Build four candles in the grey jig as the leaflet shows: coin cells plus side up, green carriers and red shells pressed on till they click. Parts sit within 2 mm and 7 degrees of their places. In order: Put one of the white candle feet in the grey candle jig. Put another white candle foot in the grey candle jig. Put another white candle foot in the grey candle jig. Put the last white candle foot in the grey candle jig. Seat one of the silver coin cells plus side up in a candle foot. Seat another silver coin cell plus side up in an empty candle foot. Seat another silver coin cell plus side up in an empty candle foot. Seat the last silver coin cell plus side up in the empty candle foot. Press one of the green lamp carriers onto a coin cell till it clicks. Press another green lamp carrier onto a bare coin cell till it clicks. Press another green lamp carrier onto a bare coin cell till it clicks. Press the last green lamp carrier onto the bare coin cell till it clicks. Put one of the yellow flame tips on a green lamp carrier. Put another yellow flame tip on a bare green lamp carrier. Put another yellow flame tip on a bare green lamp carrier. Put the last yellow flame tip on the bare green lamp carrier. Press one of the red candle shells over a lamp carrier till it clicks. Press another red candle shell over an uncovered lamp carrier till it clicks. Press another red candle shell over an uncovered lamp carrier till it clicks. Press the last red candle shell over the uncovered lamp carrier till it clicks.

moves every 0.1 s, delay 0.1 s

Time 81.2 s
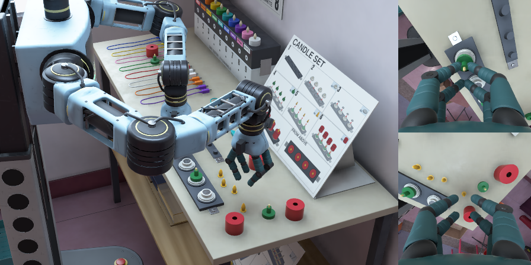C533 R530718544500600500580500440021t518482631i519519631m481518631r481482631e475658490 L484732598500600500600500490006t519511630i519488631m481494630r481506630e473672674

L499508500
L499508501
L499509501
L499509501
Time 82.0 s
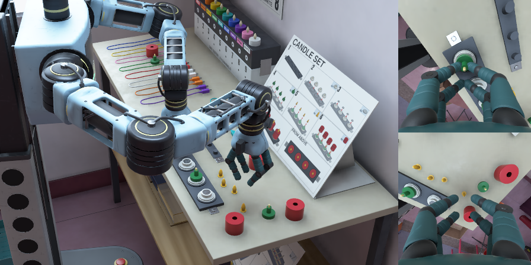C533 R530718544500600500580500440021t518482631i519519631m481518631r481482631e475658490 L484735598500600501600500490006t519511630i519489630m481494630r481506630e473673673

L499503501
L499500501t500493498i500513495m500509496r500491496
L499499501t500498500i500504499m500503499r500497499
Lt500501500i500499500m500499500r500501500
Lt500503500i500497500m500497500r500503500
Lt500505500i500495500m500495500r500505500
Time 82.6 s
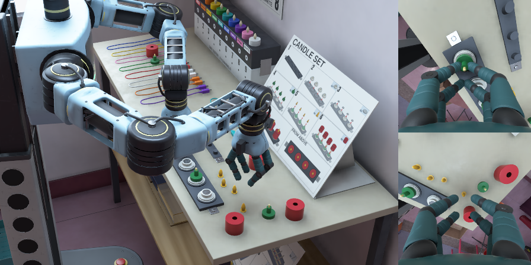C533 R530718544500600500580500440021t518482631i519519631m481518631r481482631e475658490 L484735598500600500600500490009t519512631i519487631m481493630r481507630e473673673

Lt500507500i500493500m500491500r500509500
Lt500508500i500493500m500491501r500509501
Lt500507500i500496500r500507501
L499498502t500500501i500499500
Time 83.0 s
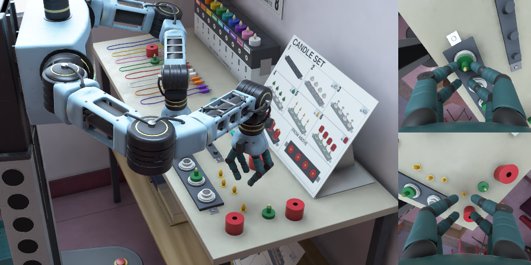C533 R530718544500600500580500440021t518482631i519519631m481518631r481482631e475658490 L484735598500600500600500490021t519519631i519482631m481486630r481514630e473673673

L498489506i500501500m500498500
L497479513t500497500
L494471527m500499500r500501500
L491469543
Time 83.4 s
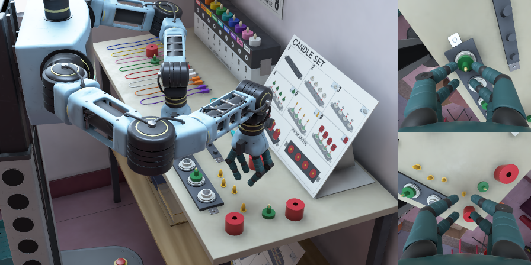C533 R530718544500600500580500440021t518482631i519519631m481518631r481482631e475658490 L484731600500600500600500490022t519519631i519481631m481482631r481518631e473670677

L489471558
L487475568e468480562
L486480573
L485484575
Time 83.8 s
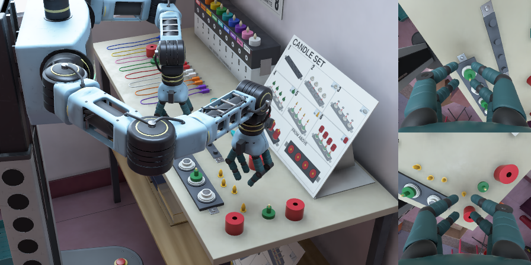C533 R530718544500600500580500440021t518482631i519519631m481518631r481482631e475658490 L481722617501600499600499491021t519519631i519481631m481482631r481518631e464665696

L485488576
L485491577
L485493577
L485495577
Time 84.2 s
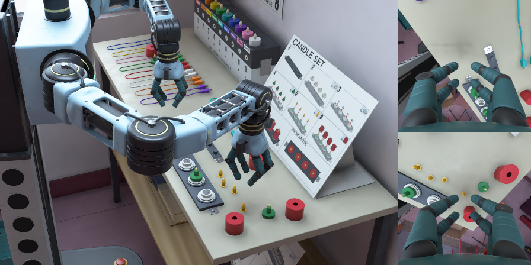C533 R530718544500600500580500440021t518482631i519519631m481518631r481482631e475658490 L477718641501600499600499490021t519519631i519481631m481482631r481518631e444661714

L485496577
L485498577
L485499577
L484500577
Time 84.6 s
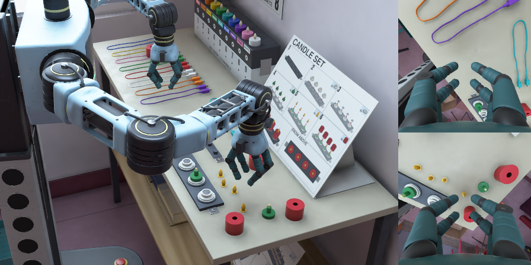C533 R530718544500600500580500440021t518482631i519519631m481518631r481482631e475658490 L473717665500600499600500490021t519519631i519481631m481482631r481518631e418657723

L484502578
L484503578
L484504578
L485506578e458495493
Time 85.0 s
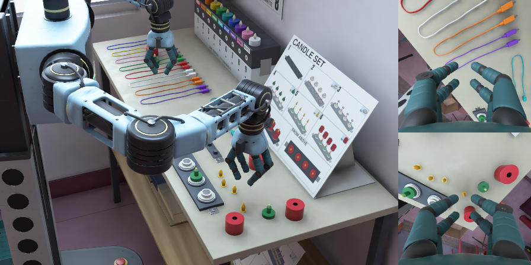C533 R530718544500600500580500440021t518482631i519519631m481518631r481482631e475658490 L469718686500600499600500490021t519519631i519481631m481482631r481518631e402654723

L485507577
L485510577
L484512576
L484515575
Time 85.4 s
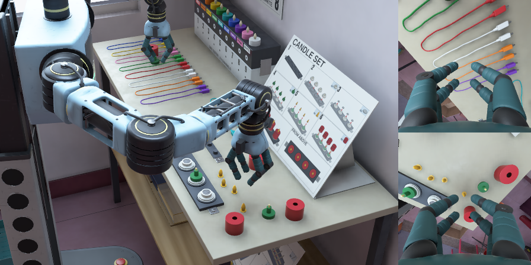C533 R530718544500600500580500440021t518482631i519519631m481518631r481482631e475658490 L464720713500600499600500490021t519519631i519481631m481482631r481518631e389652720

L485519571
L487522564
L489525550
L492525535
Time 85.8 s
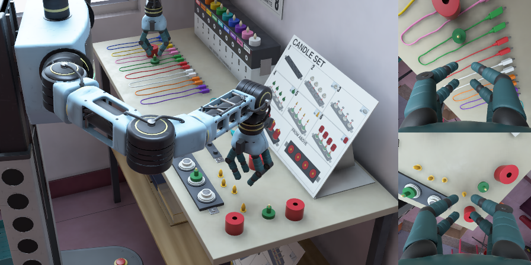C533 R530718544500600500580500440021t518482631i519519631m481518631r481482631e475658490 L460726735500600499600500490021t519519631i519481631m481482631r481518631e389651720

L495519520
hold
hold
hold
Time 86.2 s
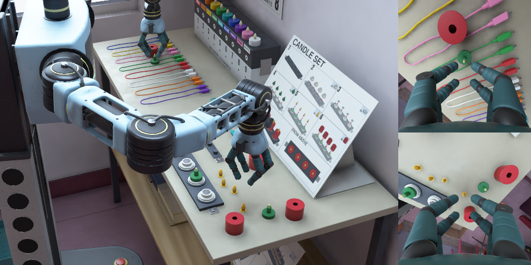C533 R530718544500600500580500440021t518482631i519519631m481518631r481482631e475658490 L459732742500600499600500491021t519519631i519481631m481482631r481518631e390652721

hold
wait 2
L500499498
hold
hold
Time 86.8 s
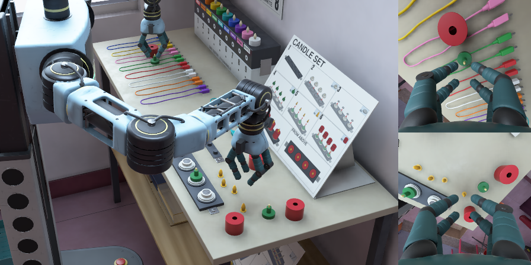C533 R530718544500600500580500440021t518482631i519519631m481518631r481482631e475658490 L459732742500600500600500490021t519519631i519481631m481482631r481518631e390652721

hold
hold
L499508498
L498516498
L498520498e505506503
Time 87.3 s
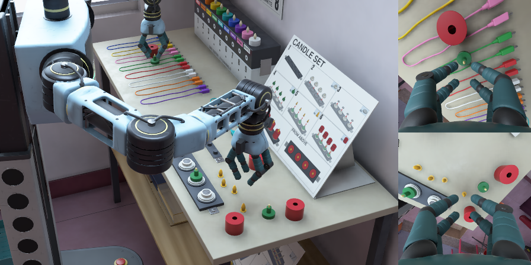C533 R530718544500600500580500440021t518482631i519519631m481518631r481482631e475658490 L459734742500600500600500490021t519519631i519481631m481482631r481518631e391652721

L499517499t500496500i500504500m500504500r500495500
L499511500
L499506500t500496500i500504500m500504500r500495500
Lt500496500i500504500m500504500r500495500
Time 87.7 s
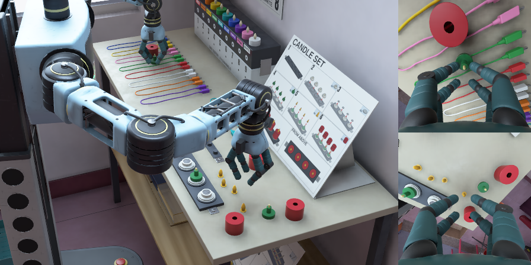C533 R530718544500600500580500440021t518482631i519519631m481518631r481482631e475658490 L459739742500600500600500490014t519515631i519485631m481485631r481514631e392653721

Lt500496500i500504500m500504500r500495500
Lt500496500i500504500m500504500
L499498498t500499499i500502499m500502499r500498499
L501493491t500495498i500508497m500507497r500493497
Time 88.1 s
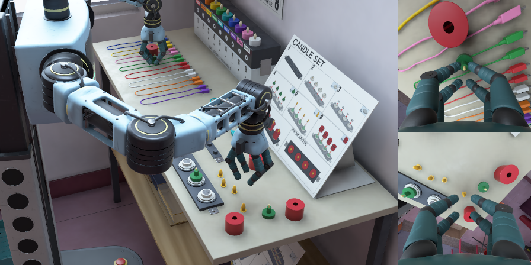C533 R530718544500600500580500440021t518482631i519519631m481518631r481482631e475658490 L459739742500600500600500490009t519512631i519487631m481489631r481510631e392653721

L503487481t500492496i500514494m500512494r500488494
L506482465t500491496i500515493m500512494r500487494
L509480451t500490496i500515493m500511495
L511480440
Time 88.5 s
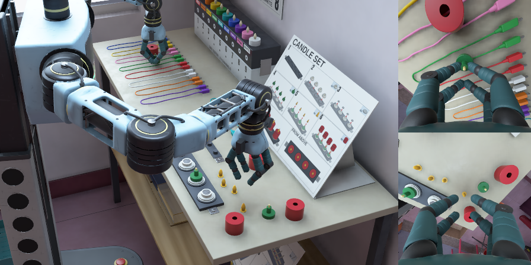C533 R530718544500600500580500440021t518482631i519519631m481518631r481482631e475658490 L460736735500600500600500491007t519511630i519488630m481494628r481505629e390653721

L512481434r500490495
L513483431
L513484429
L513486428
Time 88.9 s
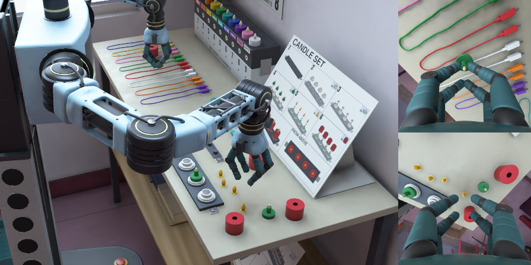C533 R530718544500600500580500440021t518482631i519519631m481518631r481482631e475658490 L465729712500600501600500490007t519511630i519488630m481494629r481505629e392652721

L513486427
L513488427
L513488427
L513489428
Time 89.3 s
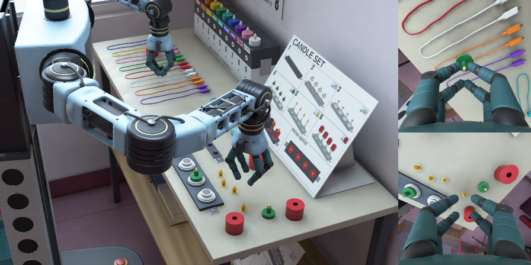C533 R530718544500600500580499440021t518482631i519519631m481518631r481482631e475658490 L469725690500600501600500491007t519511630i519488630m481494629r481505629e402654723

L513490428
L513491428e566510495
L513491427e571509489
L513491427e574508482
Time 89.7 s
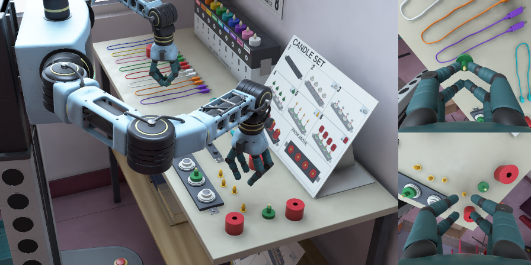C533 R530718544500600500580499440021t518482631i519519631m481518631r481482631e475658490 L474722667500600500600500491007t519511630i519488630m481494629r481505629e422658722

L513492428e574507476
L513494428
L513495428
L513495427
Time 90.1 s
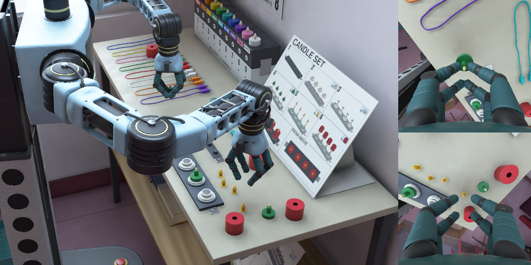C533 R530718544500600500580499440021t518482631i519519631m481518631r481482631e475658490 L478720644500600501600500490007t519511630i519488630m481494629r481505629e446661713

L513496427
L513497427
L512499427
L513500428
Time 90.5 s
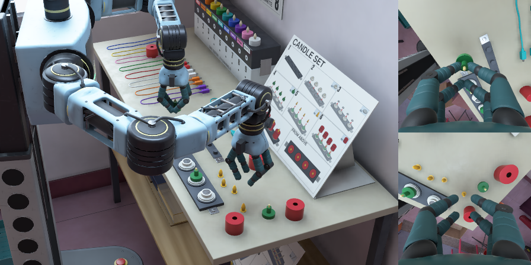C533 R530718544500600500580500440021t518482631i519519631m481518631r481482631e475658490 L482719624499600501600501490007t519511630i519488630m481494629r481505629e461663700

L513502428
L513505428
L513509429
L512514433
